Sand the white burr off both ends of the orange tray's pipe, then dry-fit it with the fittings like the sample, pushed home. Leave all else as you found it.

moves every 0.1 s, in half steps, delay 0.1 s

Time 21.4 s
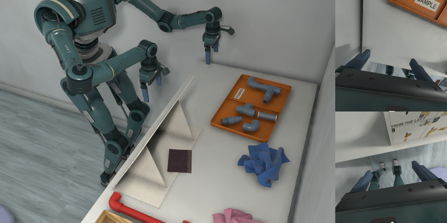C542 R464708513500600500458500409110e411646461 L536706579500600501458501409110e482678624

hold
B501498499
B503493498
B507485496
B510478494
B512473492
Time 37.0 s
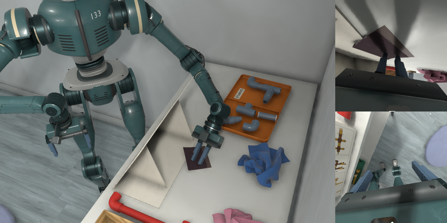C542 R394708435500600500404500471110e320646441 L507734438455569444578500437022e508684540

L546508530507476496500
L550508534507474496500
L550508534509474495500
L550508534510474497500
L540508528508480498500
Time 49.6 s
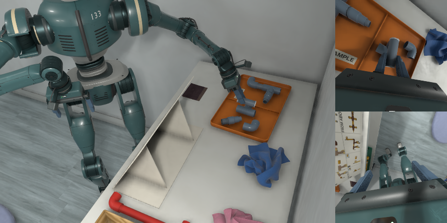C542 R403677454505598521401506492110e325637437 L559718506542586470474480406026e504670588

R581466536525524496500 L391502543486486533500e426506552
R581464536527524495500 L390502544485486535500e419504549
R580464534528524496500 L391500542485486535500e403514539
R583464535528524496500 L391500542484486534500e385524527
R583464535525526496500 L391500542484486534500e372528515
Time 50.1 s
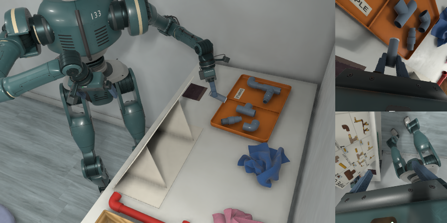C542 R427667465516588545402508519110e347638434 L527717519516591461497461408026e475673603

R576468531523524496500 L398500539486488533500e378522505
R547480520516514496500 L435500522491492521500e421512497
R517492507
hold
hold
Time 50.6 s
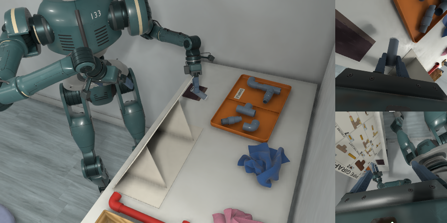C542 R438662469523582552405507531110e354638434 L513717524505589455509455411026e458676604

hold
hold
B500500503
B500500512
B500500524
B500500537
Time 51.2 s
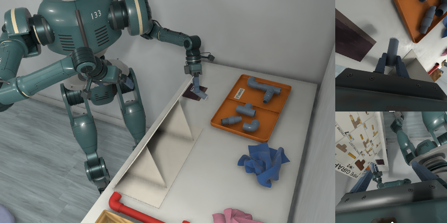C542 R440662470522582553404507529110e358638433 L513717527506589456512455411026e456676606

B500500548
B500500558
B500500566
B500501572
B499501575
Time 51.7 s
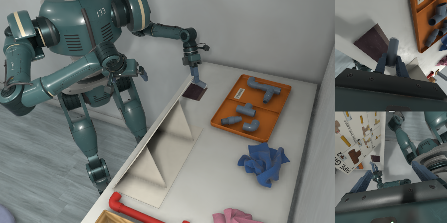C542 R451662478512582556401507511110e376638428 L513717548514589457527455415026e444676614

B499500577
R500500500 B500500576
B500500573
B500500568
B500500561
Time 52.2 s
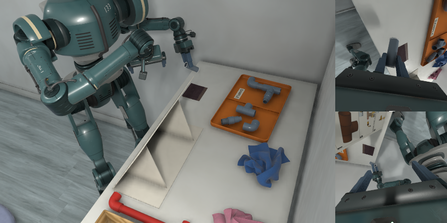C542 R467662496496582557402507483110e408638426 L507717580525589463550455426026e421676624

L498500501 B500501551
B500501540
B500500529
B500500516
hold
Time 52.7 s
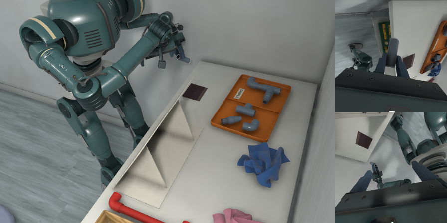C542 R474662509486582555407507465110e429638430 L497718599532589468563455436026e405676627

hold
R517532518501514502460 L507498476494500515500 B500500500
R534566536501528502460 L514496451488500527500
R545580544502532504460 L520498441486500533500
R545578544501532502460 L518496440486500533500
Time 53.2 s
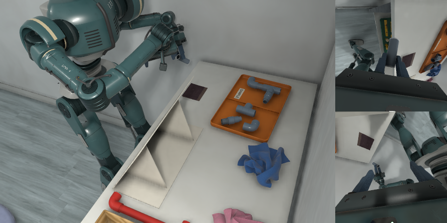C542 R478671514492582557403506477091e431644433 L499717593520591463569460439026e418680631

R542578543501534502460 L517494439485500531500
R541578541501534502460 L518494440485500531500
R541578541501534502460 L518494442485500531500
R542578543501534502468 L518494442485500531500
R542576543501532502500 L518492440486500533500e580510488
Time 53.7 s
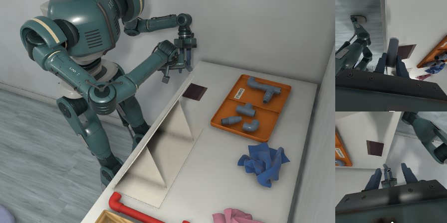C542 R488691525506581558400504504051e433652439 L503716579496588453578473443026e437685631

R543578541502532504500 L518492440486502533500e579496498
R542578539502534504500 L517492443485500531500e573496492
R542578539501534502500 L517492443485500531500e566496487
R539576538501532502500 L518494445486500528500e563494486
R535576535501530502500 L518500449488500527500e555500479
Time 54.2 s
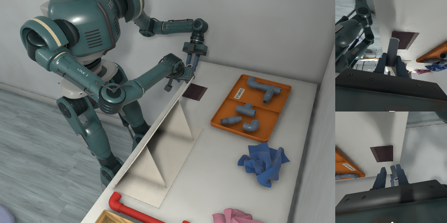C542 R500714537522581554407501537028e437663455 L508714561469575441583492445026e461685627

R529574528500524500500 L513512461489498522500
R521564518500516500500 L508522473493498515500
R512538509500508500500 L503518485
L502506495498500501500
R500502500
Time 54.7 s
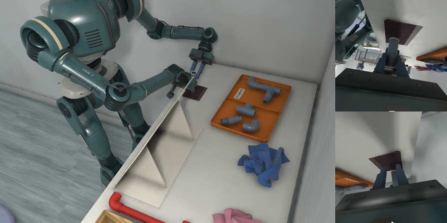C542 R506729542529581550414500551028e437669463 L511717554459565436584501446026e466687622

L500500500
hold
hold
hold
R498512496
R496534493
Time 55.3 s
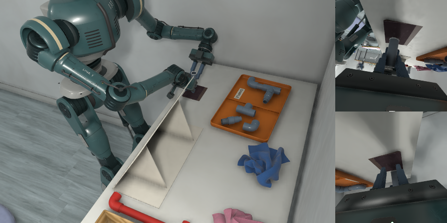C542 R506729542530581550414500550028e437670463 L511717554459565436584500446026e466687622

R495546491
R499542494
R499532498
R499530498
R498528496
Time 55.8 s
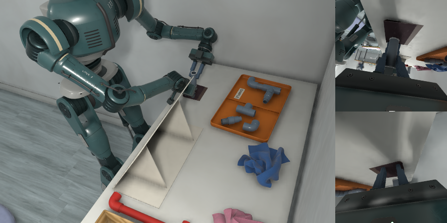C542 R506736541530580551414501550028e435672465 L511717554459565436584500446026e466687622

R498524496
R498522496497502504500
hold
hold
L494520481495500503500
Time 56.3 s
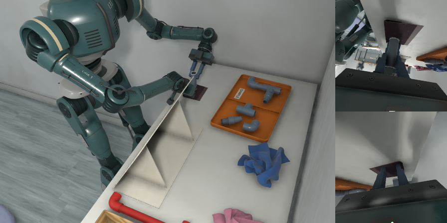C542 R506736541531580551414500551028e435673464 L511717554459565436584500446026e466687622

L488538466491502505500
L490540474
L500528500
L520516541501498502500
L536510574
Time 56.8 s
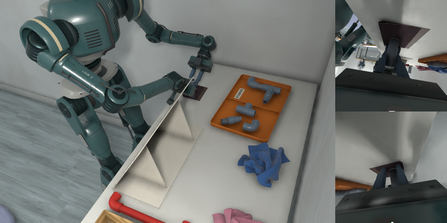C542 R506736541531580551414500551028e435673465 L510723550457561433584499445026e465689619

L528510560
hold
L502510508
hold
L499508503
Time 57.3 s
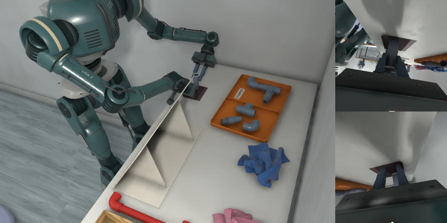C542 R506736541531580552414500551028e435673465 L514723559457561433584499446026e467687621

L499498498506502503500
L498488488508502507500
L485490456
L470502432
L474514453
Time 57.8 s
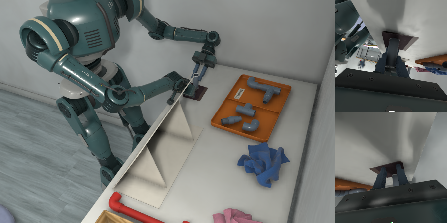C542 R506736541531580551414500551028e435673464 L512722552455562436584504445026e468688619

L494520494503498501500
L520516541
L535512572503500501500
L524500557498500492500
L503488519494500485500
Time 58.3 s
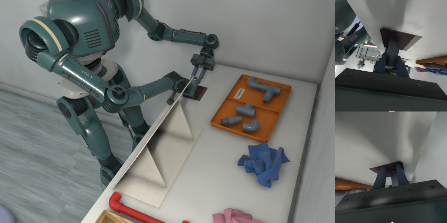C542 R506736541531580552414500551028e435673464 L514723557456562435584503446026e468687621

L480488468
L467500436498500496500
L476516452500500500500
L495522491
L520516541
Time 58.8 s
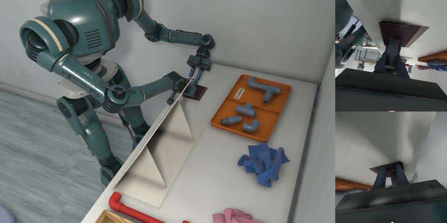C542 R506736541531580551414500551028e435673465 L508723549460563433584496446026e464689620

L533510573504500500500
L525500555508500498500
L504488511507500496500
L482490462504500495500
L469502435
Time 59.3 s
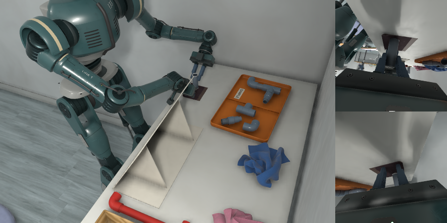C542 R506736541531580551414500551028e435673464 L513722557461565434584495446026e465686624

L476514452
L495520491502500499500
L520516541
L536510574505500504500
L531500553508500514500
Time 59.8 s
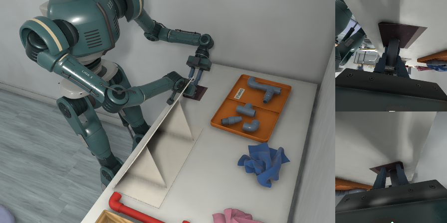C542 R506736541531580552414500551028e435673465 L510723551463566434584493446026e463688622

L516488509511502521500
L491488459509502516500e521510472
L471500434
L473516451501498502500
L495522491503498501500
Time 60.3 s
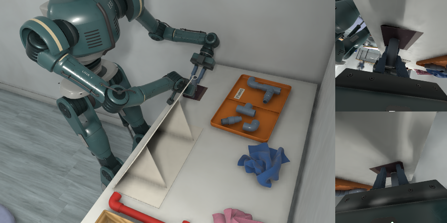C542 R506736541531580551414500551028e435673465 L509723548455565439584506446026e468689618

L520516541
L538514573
L532512558
L517512527
hold
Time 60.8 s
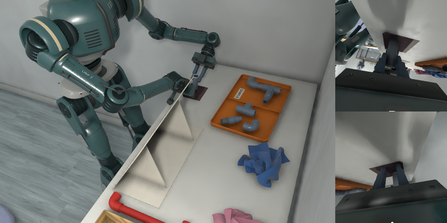C542 R506736541531580551414501551028e435673465 L514723558455564438584507446026e470686621

hold
hold
L504510503504500498500
L503500496510500490500
L496488484516500484500
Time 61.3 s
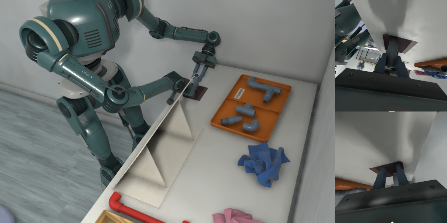C542 R506736541531580551414500551028e435673465 L514723558457568441584507446026e470686622

L480490454512502489500
L468502433
L476514452
L493520492501498502500
L520516541
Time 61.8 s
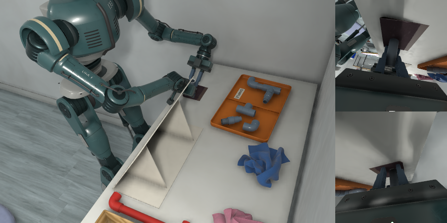C542 R506736541531580551414500551028e435673465 L509724547460573445584505446026e469688619

L536512574502500499500
L527500558498500492500
L506488515494500485500
L480490463495502487500
L467502436
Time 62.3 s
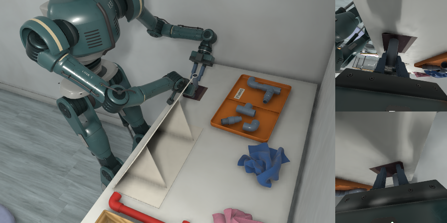C542 R506736541531580551414500551028e435673464 L512722556465574442584498446026e467685624

L477514453500500500500
L493520492503498501500
L519516542
L535512572
L529500553506500503500
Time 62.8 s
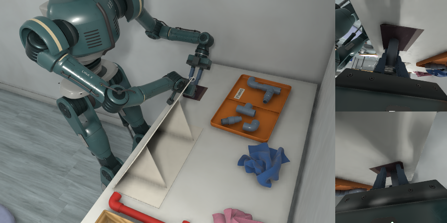C542 R506736541531580551414501551028e435673465 L512724554466573441584496446026e465686624

L510488510510500506500
L485490460507502505500
L471500434
L476514452502500499500
L493520492503498501500
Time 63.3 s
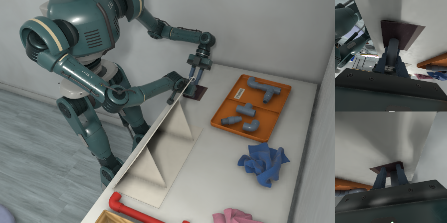C542 R506736541531580551414500551028e435673465 L508723547464576446584501446026e468687621

L520516541
L536510574503500501500
L529484557503500501500
L511460521500500500500
L504464500e504496500
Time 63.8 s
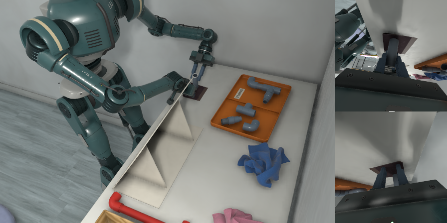C542 R506736541531580551414500551028e435673464 L513719557464575445584501446026e469683625

hold
hold
hold
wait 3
L504502500
hold
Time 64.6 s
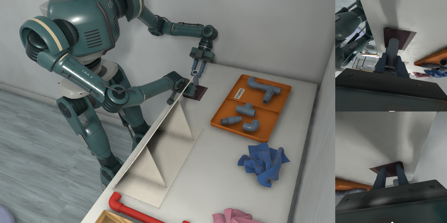C542 R506736541531580551414500551028e435672465 L513718557464575445584501446026e469683625

hold
hold
R498492496 L503486501
R498464496 L502472499499502498500
R500442500504502503500 L499466498496504493500
R498440496507504505515 L496466497493508488500
